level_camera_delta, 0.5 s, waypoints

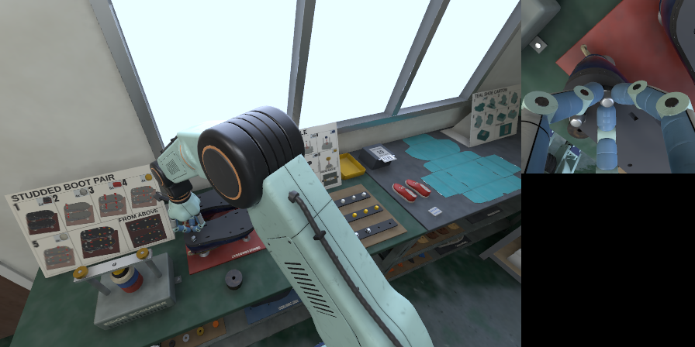R -226 617 407, -1 100 -1, 75 1 66, 10, tips 0 -13 146, 11 6 145, -12 5 145. Base. Camera 767, 0 68 73, 100 0 0

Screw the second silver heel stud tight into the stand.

R501501500500618499490t501506497i496498498m502497499 B500500500
